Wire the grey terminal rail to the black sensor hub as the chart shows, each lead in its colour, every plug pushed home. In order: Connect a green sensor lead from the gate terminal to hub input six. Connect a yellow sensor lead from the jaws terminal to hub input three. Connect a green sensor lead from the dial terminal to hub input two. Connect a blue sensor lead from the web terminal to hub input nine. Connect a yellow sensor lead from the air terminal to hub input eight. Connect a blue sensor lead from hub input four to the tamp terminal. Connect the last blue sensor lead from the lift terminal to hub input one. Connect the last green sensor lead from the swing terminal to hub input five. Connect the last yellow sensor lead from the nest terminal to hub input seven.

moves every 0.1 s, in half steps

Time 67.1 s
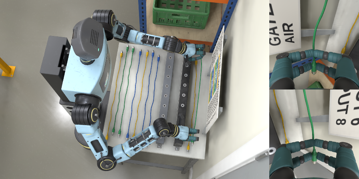C570 R553918337576565493563424484000t519495606i519505607m481511607r481489607e446907310 L569918447580560497440580498000t519505606i519495608m481489608r481511607e465918482

R417430528528490532500 L418438506483510535500e514492512
R415444532532488531500 L418448503480510534500
R418458533536488529500r500520482 L423460492478506534500
R421466530539488526500 L427470479475500530500
R426474527539490523500 L436478460474494526500
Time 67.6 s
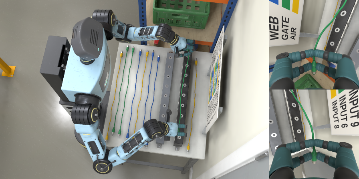C570 R534907344561577518579445472000t519495606i519505607m481511607r481489607e443905306 L552908445563575483423562488000t519506607i519495608m481489608r481511607e466918482

R430480523543492521500 L443484442472488523500
R435484520543492518500 L447488424471480518500
R441486518545492514500 L452492414471476514500
R447492516545494511500 L458496405469472508500
R452496515544496510500 L463498401466472505500
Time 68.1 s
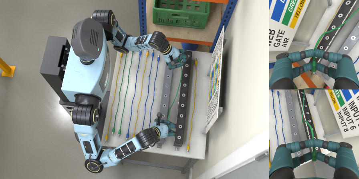C570 R521904349551572547585465461000t519495606i519505607m481511607r481489607e434908308 L541906427559577475421548462000t519506607i519495608m481489608r481511607e465920468

R459500515545498507500 L470500401464474501500
R465506516545500504500 L477502403462478498500
R472512516543502501500 L485502412458482493500
R479518515542504499500 L491504420457488489500
R487522517538506497500 L498504430456492487500
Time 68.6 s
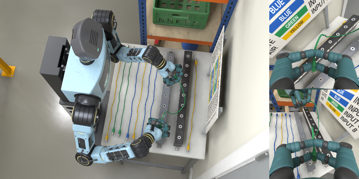C570 R514906353550553568585482451000t519495606i519505607m481511607r481489607e421914317 L537907405566566463430534437000t519506607i519495608m481489608r481510607e454921456

R493524515534508495500 L504506438457496485500
R498528514532510494500 L510506446455500483500m500521480
R501530514530512493500 L513506451457502482500
R503532515529512492500 L515508457457502482500
R506534515526512491500 L518510460456504480500
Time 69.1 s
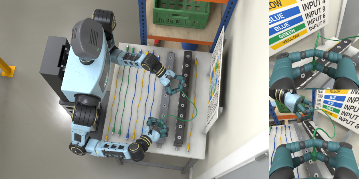C570 R515912356559532574580490441000t519495606i519505607m481511607r481489607e412918330 L540907392572542445434519428000t519506607i519495608m481490607r481509607e443922456

R506540515525512490500 L519516461456502480500t500486488
R507546517526512488500 L520522463457500479500
R506554515525512490500 L519530464461498481500i500520479
R506560515522512489500 L515540469465496483500
R505562514519510491500 L510546476471496487500
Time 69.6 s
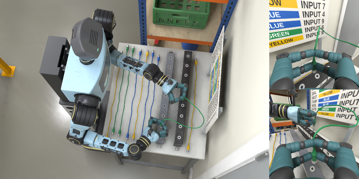C570 R517924359567512573574496433000t519495606i519505607m481511607r481489607e408920343 L545913383577513437436505423000t519506608i519495608m481490607r481509607e440922458

R502560513514506492500 L507548482479496491500i500520478
R501552509511504495500 L505544489486496495500
R500540507 L501536494493496498500
R499524506 L499522498
R498510504500500500500
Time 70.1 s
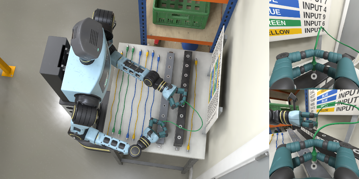C570 R518933360569505572572498431000t519495606i519505607m481511607r481489607e409920349 L546921380579505438438501421000t519506608i519495608m481490607r481509607e440922458

hold
hold
hold
hold
R498498501r500520481
